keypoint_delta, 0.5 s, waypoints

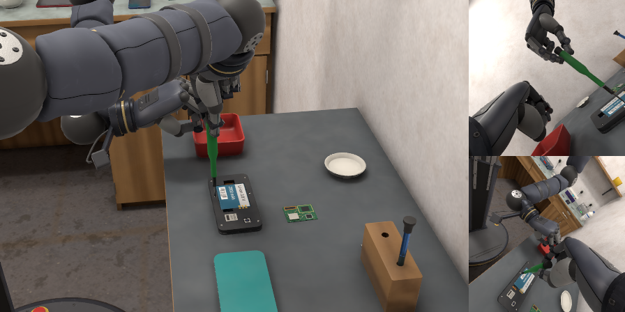R -33 464 782, 10 99 3, -36 1 93, 2, tips 19 35 124, 19 59 126, 6 45 63, -10 43 56, -22 42 50. L -33 527 894, 85 49 19, -51 86 6, 0, tips 21 -44 80, 18 -48 125, 6 -43 74, -10 -40 67, -22 -39 60. Base. Camera 1489, 0 56 83, 100 1 0

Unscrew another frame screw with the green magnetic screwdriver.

R503499510478501483516500469t503519493i500481492m500500500r500499500l500500500 L500500500t500500499i500500500m500500500r500500500l500500500 B500500500
